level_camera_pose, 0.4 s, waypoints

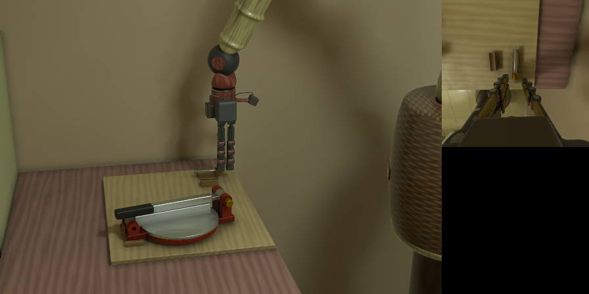R 8 678 1659, 0 100 0, -23 0 97, 32. Camera 734, 0 36 93, 100 0 0
R502669665500600500477500597032

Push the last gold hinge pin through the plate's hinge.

R502673665500600500477500597032
